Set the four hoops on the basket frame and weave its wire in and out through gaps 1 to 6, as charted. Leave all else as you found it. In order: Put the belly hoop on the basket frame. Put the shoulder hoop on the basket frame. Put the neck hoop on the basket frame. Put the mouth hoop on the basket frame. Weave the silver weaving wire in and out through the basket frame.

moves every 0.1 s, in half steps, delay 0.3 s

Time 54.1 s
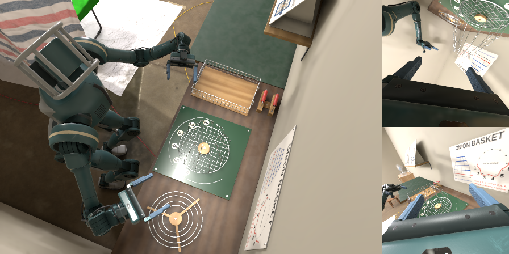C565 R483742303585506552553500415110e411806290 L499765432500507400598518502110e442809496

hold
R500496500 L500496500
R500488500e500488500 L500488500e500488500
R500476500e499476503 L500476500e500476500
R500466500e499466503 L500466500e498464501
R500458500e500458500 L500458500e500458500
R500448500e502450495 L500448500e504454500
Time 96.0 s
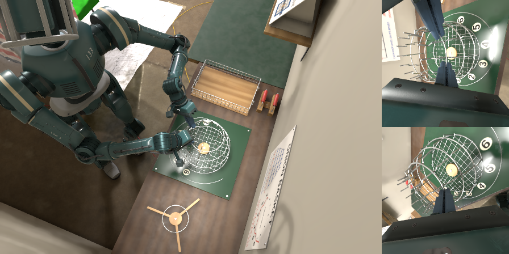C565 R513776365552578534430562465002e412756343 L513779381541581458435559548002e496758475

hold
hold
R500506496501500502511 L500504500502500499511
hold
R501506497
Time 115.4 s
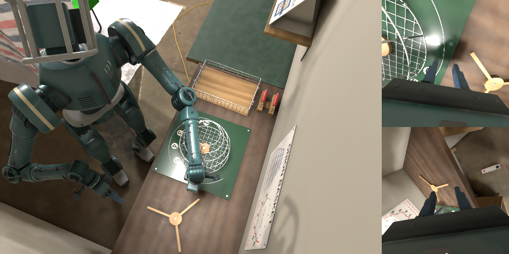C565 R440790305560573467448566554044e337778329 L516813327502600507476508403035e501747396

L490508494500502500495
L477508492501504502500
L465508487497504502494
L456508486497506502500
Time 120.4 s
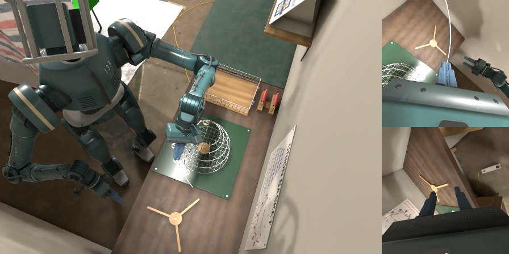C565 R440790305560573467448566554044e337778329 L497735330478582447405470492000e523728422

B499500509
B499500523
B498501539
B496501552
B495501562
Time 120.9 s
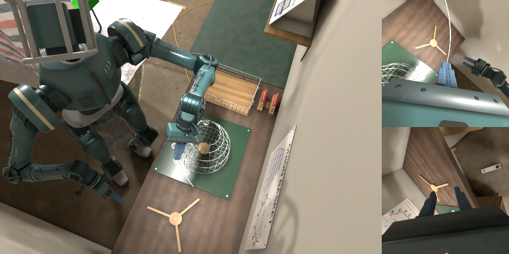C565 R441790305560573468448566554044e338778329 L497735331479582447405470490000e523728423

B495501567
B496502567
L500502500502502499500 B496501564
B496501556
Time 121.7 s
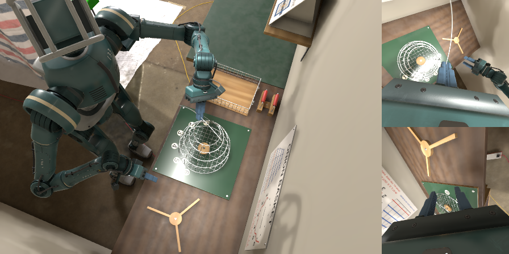C565 R473790328567573490432566532044e368778315 L517735372498582443414470459000e511727467

hold
hold
hold
hold
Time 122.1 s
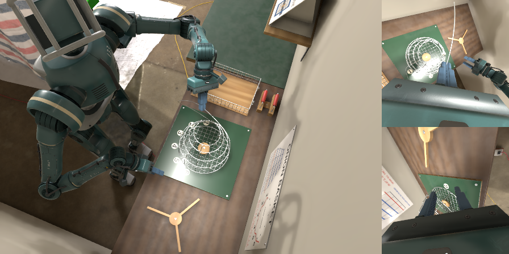C565 R478790333568573494431566528044e374778313 L519735379502582443416470454000e507727473

hold
R499502507500502500500 L508502502500506496500
R501502518503504501503 L519506505497514490500
R503502526503504501500 L528510510495520487500
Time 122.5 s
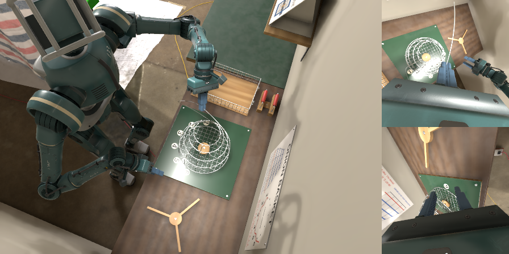C565 R478790333568573494431566528044e374778313 L519735379502582443416470454000e507727473

R502504529503504501503 L534510511495526482500
R503506539505508502500 L535512510496528480500
R501508547507510501500 L537512509496528480500
R501508552507510501500 L538512511494528481500
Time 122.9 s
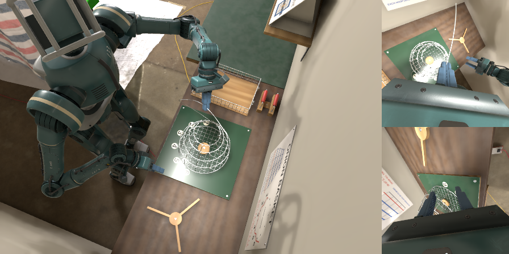C565 R478791337567574494431565531049e376780316 L524736381501581441409476465000e507728475

R502508554507510501504 L539512513493528479500
R505506554505510502500 L539512513495528478500
R503506555505510502500 L538512511496530480500
R502508554507510501500e516522553 L535512510496530480500
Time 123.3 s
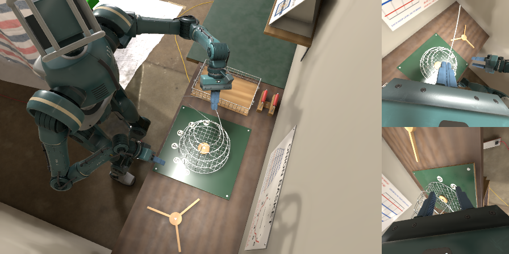C565 R479792349566575493434563541053e381787326 L533739383500578437401491489000e506731477

R502508554507510501504e512518555 L535512510496530480500
R502508554507508501500e514514550 L536512512496528480500
R505508554506508499500 L538514511495528478500
R509508552504510500500 L536514512495530478500
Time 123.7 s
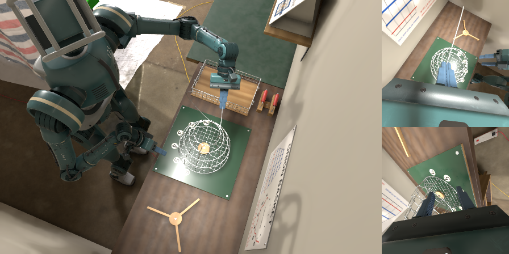C565 R480794361565576492437560549057e385792337 L542741386496576435401506513000e506732477

R511506549503508498500 L535514513494528481500
R507504528502504499500e516502507 L521508509496516489500
R502502508500502500503e518496471
R500500500500502500505e520492462 L500500500501502497500
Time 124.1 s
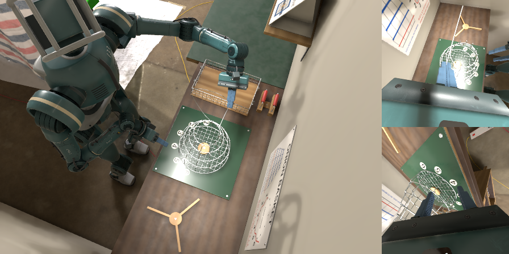C565 R481795371565576491440558555057e388794345 L549744388494574433407520531000e506733475

R507504517502502499500e513500502 L513508507500512491500
R514506538503504496500e510506535 L525516516498522485500
R510504531501504497500e518502515 L518514513498516488500
R505500509e522496478 L506504503500506496500
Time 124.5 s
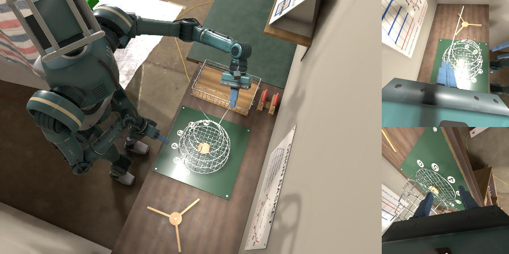C565 R482796375565575490442558557062e392793344 L551745389492573433411526538000e506733474

R502500499499502498503e524492466 L502502499501502497500
R508502514501504497500e515498498 L509510509501510493500
R518504536500504496503e514504533 L520522523500522484500
R525506545498506492500e524504535 L523532533502526478500
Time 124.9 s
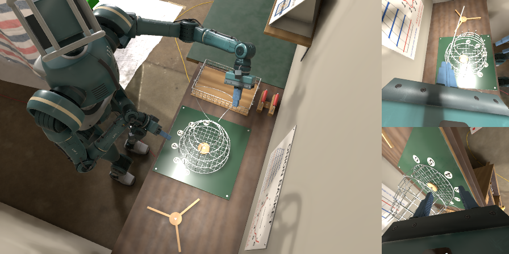C565 R484796379566574489444559559065e396793343 L554747390491573433416531545000e506733474

R530506545497506490503e532500528 L519540538503528477500
R532504542497506490500e538498523 L512550546506526478500
R532504542497506490503e536496524 L506560556510524476500
R532506542497506490500e537494521 L501566564511524475500
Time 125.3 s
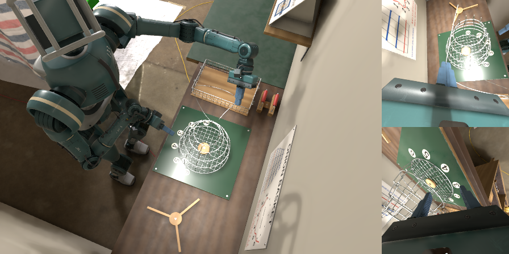C565 R488797387569571486449561560071e400794348 L558752396490575435428540557000e506733474

R531504540496506489503e543492515 L497566564514524476500
R531504540496506489500e549488514 L496570562514522476500
R531504540497506490504e541488521 L498574558511522475500
R528506535498504492500e535488522 L497580548511520475500
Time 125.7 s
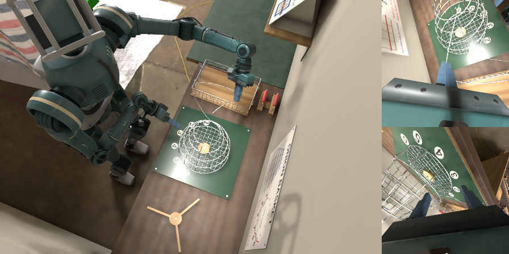C565 R495798396573566480457566561077e408793353 L559765409492581442448546572000e504737481

R525506529498504492500e529490518 L497582531511516475500
R526508518 L497584515509512475500
R526512506499500498504 L497586504507508476500
R520512498499500498500 L499574498504506479500
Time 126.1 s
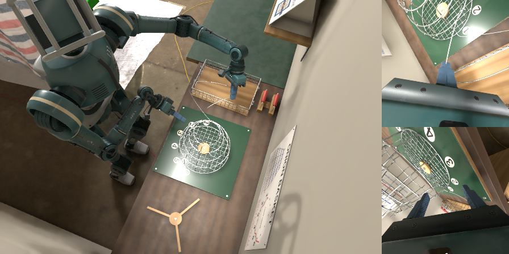C565 R502799405576560476464571561081e417790357 L558782420500587451470547583000e500742490

R512510498 L498554497503506485500
R505506497 L499530498502504492500
R503502498 L499514498
L500502500
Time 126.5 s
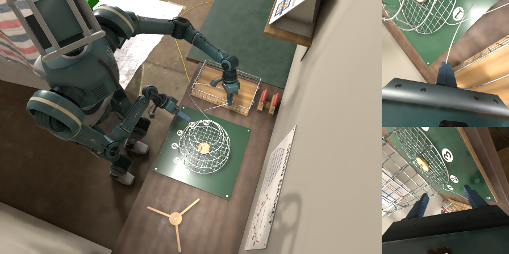C565 R507801406577558474466572561085e421789360 L558800421512588455484547587000e495750494

hold
hold
hold
R502502499500504500496 L505502497500492500500
R503502501498506501500e517494502 L508504493499486503500
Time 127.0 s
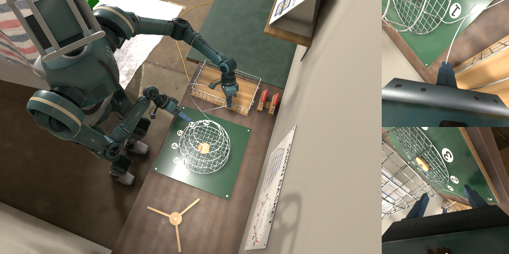C565 R508802406577558474466572561085e421789360 L558802421513588455485546587000e494751494

R503500501497504499500e526488490 L504502495499490503500
R503500498499502498500e529486482 L502500499
R501500497500502500492e526486481
R501502497500508500500e514494504 L506504494499488503500
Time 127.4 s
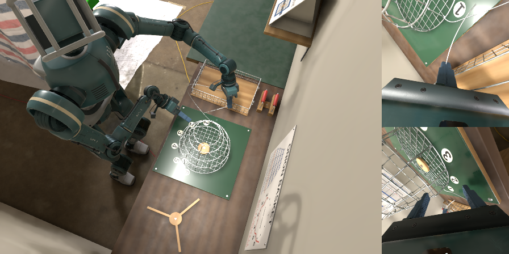C565 R508802406577558472468573561081e424787359 L559803420515588456478546586000e495751493

R506504499497514499489e505498525 L514508488499474507500
R509506500496520500500e513492532 L512512480499472510500
R509506500496522500489e527482528 L505514472497478511500
R508504498496522497500e530480522 L493520479494478515500
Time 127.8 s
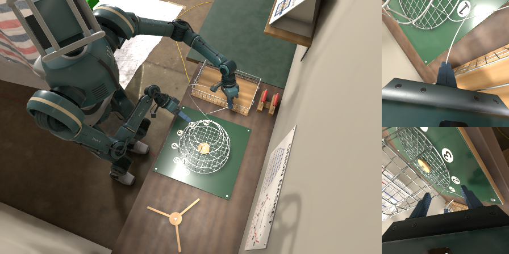C565 R509803406575557467472573562064e428786360 L560803418517589457469546583000e495752491

R508504498496520497497e523484524 L481522490493476516500
R506504499497514499500e513490523 L477518499493478513500
R503502501498508501500 L483512503496484509500
R502500499500506500500 L491508500497490504500
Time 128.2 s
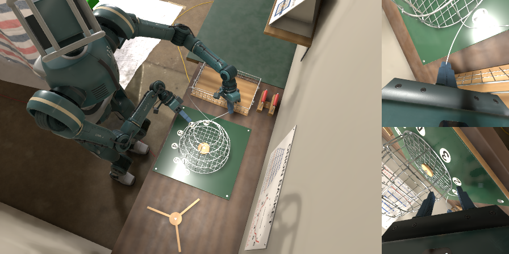C565 R511804405569556454483575564050e433782365 L559807414515589457450545574000e495754488

L496504500498496501500
hold
hold
hold
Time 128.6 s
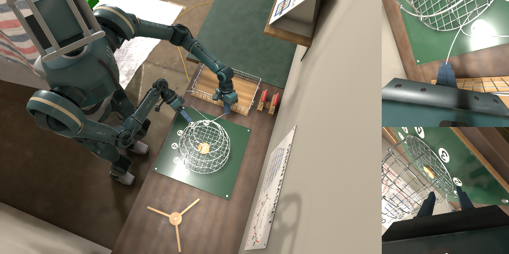C565 R511804405567555450486575564050e434781368 L556809415515588456442544568000e494756490

L499502498499494503500
L497504495498490505500
L490506485498498505500
L481508478499508503500
L474508473499514503500
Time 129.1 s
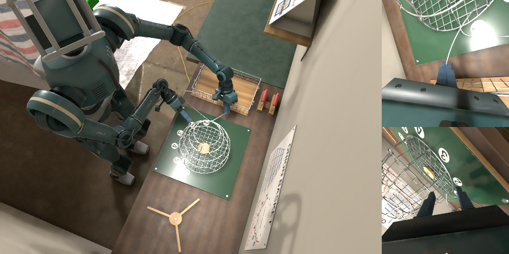C565 R511804405567555450486575564050e434781368 L556809415515588456441544567000e494756490

L468506472497518504500
L468504475499522503500
L465504478500522500500
L472500483500518500500e502496499
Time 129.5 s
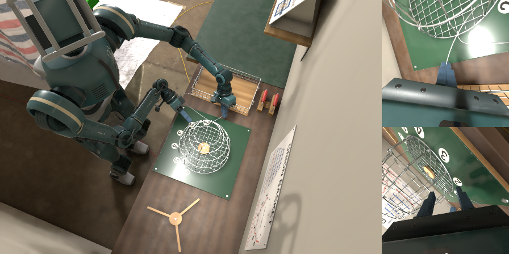C565 R511804405567555450486575564050e434781368 L551811409509588454443542571000e494757487

L480500488500512500500
L489500492500506500500
L494502497500504500500
hold
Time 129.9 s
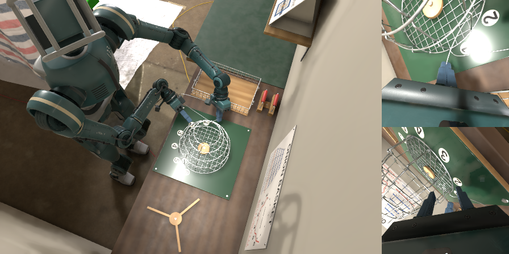C565 R511804405567555450486575564050e434781368 L545811405501588453454542578000e494757486

hold
R503502496501504497490
R507504492504508495478e511494499
R509504491506510494500
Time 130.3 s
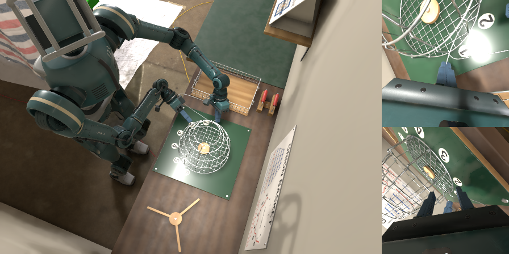C565 R511804405567555450486575564050e434781368 L544812405500588453456542580000e494757486

R510504490507512492482
R510506490507512492500
R512506489506510494496
R513510486
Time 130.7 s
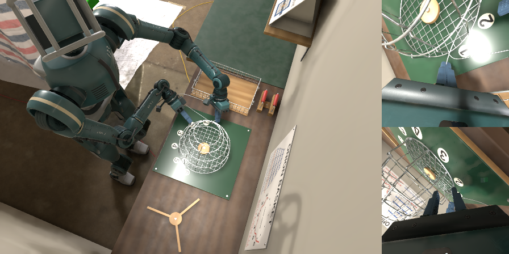C565 R512805404566555448491574567028e435780368 L544812405500588453456542580000e494757486

R515512485502502499500
R515512485
R514512488
hold
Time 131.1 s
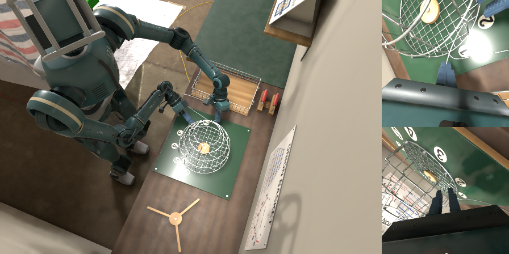C565 R515807401564555446499571570016e436780368 L544812405500588453456542580000e494757486

hold
R500500500
R500500500500500500484
hold
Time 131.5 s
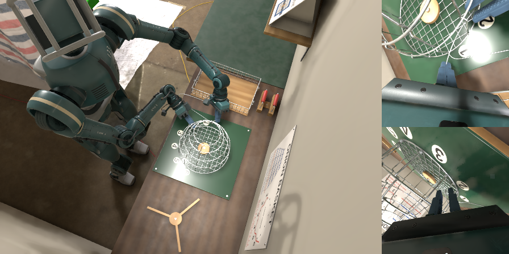C565 R518809399564555446499571571016e436780368 L544812405500588453456542580000e494757486

hold
hold
R500500500
hold
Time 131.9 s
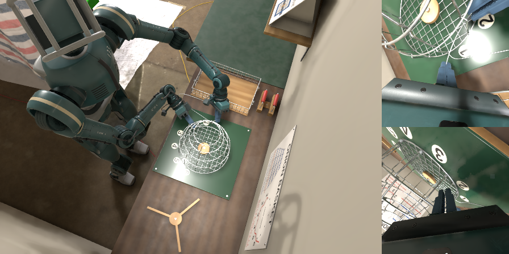C565 R518809399564555446500571571001e436780368 L544812405500588453456542580000e494757486

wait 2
L499500498500498500512
hold
L498502501500500500500
hold
L500490504
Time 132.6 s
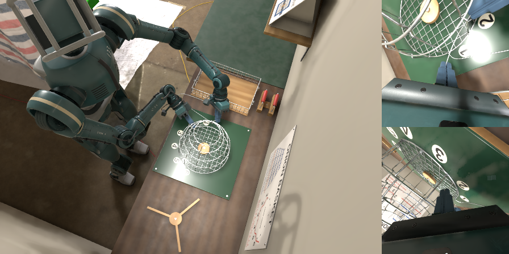C565 R518809399564555446499571571000e436780368 L544811404500588453456542579011e494757486

L501476513
R498500501501500502500 L496462521502502499500
R494502506504498507500 L489452525504506500503
R487504510507494512500 L474452519509514500505
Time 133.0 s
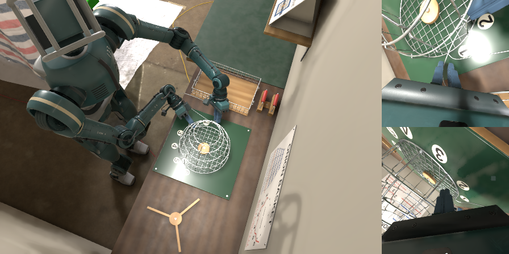C565 R518809399564555446499571571000e436780368 L543810405500588453456542579012e494756487

R482506512511492519500 L459462513514522497500
R474506515514496522500 L450470509516528496500
R466506517518502520500e495504498 L448472506517530497500
R460504515522510515500e498502492 L447478504519528497505
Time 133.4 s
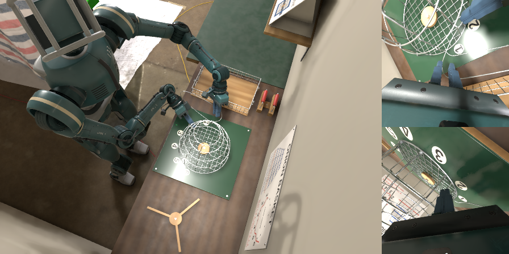C565 R517809400562559449494569573000e436780367 L540801410498590457461539583017e494753491

R460500511523516508500e498504488 L449484499519528497500
R457500510521516504500e490508490 L448488492517528497503
R455502509520514503500e483512489 L447494486517528497500
R454502507517510502500e481514486 L446500484519528497503
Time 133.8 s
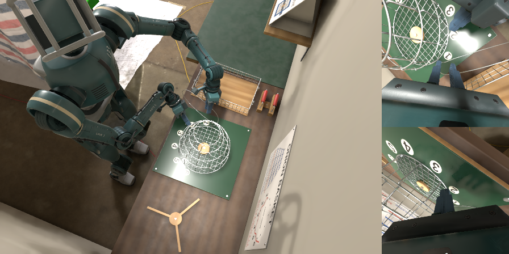C565 R508810403551575458488554583000e434781366 L528795411493596472483527595022e497749492

R454500507515506503500e481512483 L449502483519528497500
R458500507513504502500e482510485 L455502484514524497500
R464500506507504501500e483510489 L466500489511516499500
R475500505504502500500 L481500495506510499500
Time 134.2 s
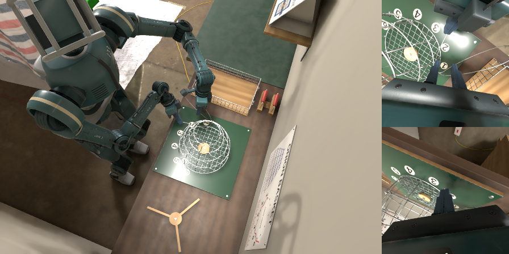C565 R500811405546581464494543590000e431783363 L517794409491598485503515599028e498748487

R486500503503500501500 L491500496
L497500499501502502503
hold
hold
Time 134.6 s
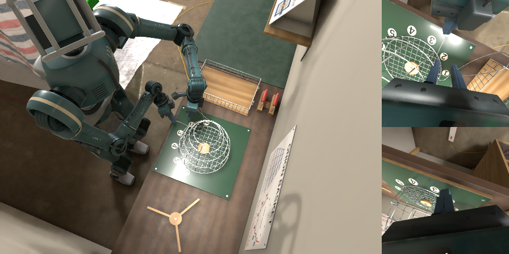C565 R492811406544584469496536593000e427786361 L510794406492600495517507598028e500748482

hold
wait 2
L499506498494502501500
L496512497489504504500
L494516497482508505500
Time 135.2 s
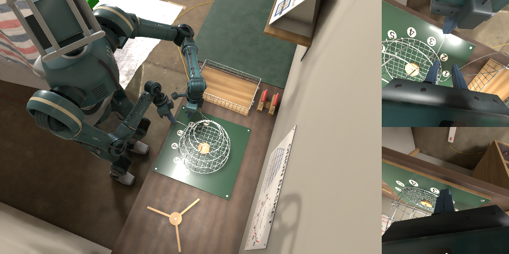C565 R491811406544584469496536593000e427786361 L510794406491599495517506598031e500748481

L490520494477512508500
L489524492474512510500
L490524494474512510500
L490524494474514510500
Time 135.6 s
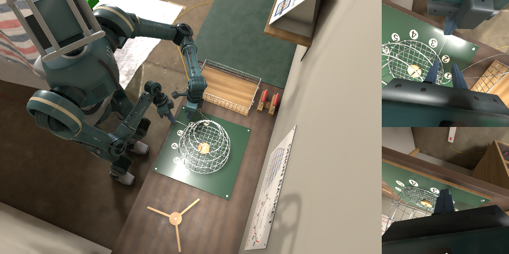C565 R491811406544584469496536593000e427786361 L508797405487598485522517596031e497751486

L490524494473514508500
L490524494473512508500
L490522494475510509500
L491516496482508508500
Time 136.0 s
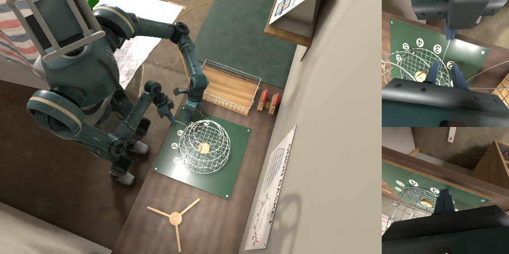C565 R491811406544584469496536593000e427786361 L506802404477592468529538588031e493755492

L495510498487506505500
L497506499492504502500
hold
hold
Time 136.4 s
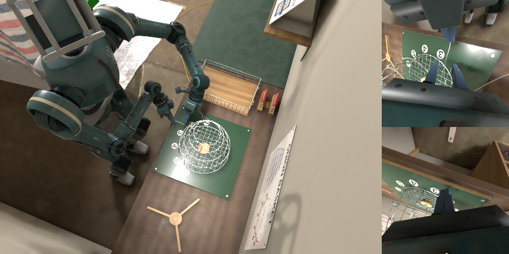C565 R491811406544584469496536593000e427786361 L504806403469584456532553579031e490758495

hold
L498506497501498506493
L496514493503498510486
L495520491504498511500
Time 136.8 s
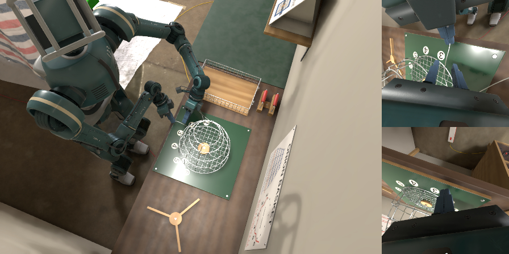C565 R491811406544584469496536593000e427786361 L504807403468582454533556576031e489759495

L494520490504496511496
L492520490
L491518489501498502500
L492518490
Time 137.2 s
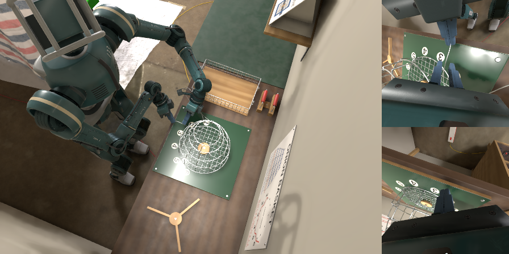C565 R491811406544584469496536593000e427786361 L503811401462581455526556578015e489761491

L492516490
L494510494
hold
hold
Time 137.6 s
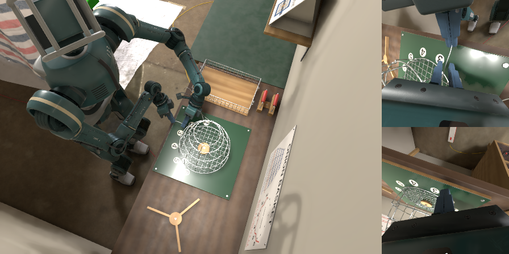C565 R491811406544584469496536593000e427786361 L501815399462581455525556579015e489763489

L501500502500500500485
hold
L500500500
hold
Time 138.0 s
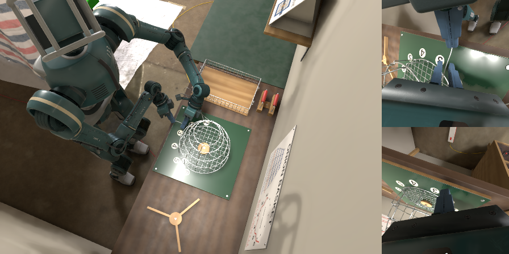C565 R491811406544584469496536593000e427786361 L501815399462581455525556579010e488763489

hold
hold
R500500500500500500512
hold
hold
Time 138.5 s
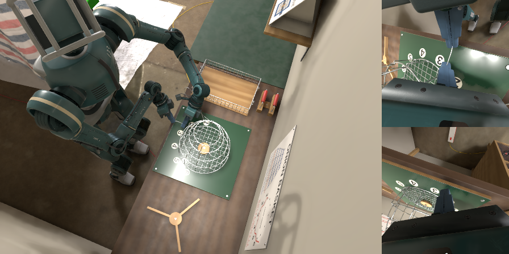C565 R491811406544585470496536593000e427786361 L501815398462581455525556579000e488763489

hold
R497496502500500500504
R494486506e510496497
R491478505500498500504e512494493 L500500500500496500500
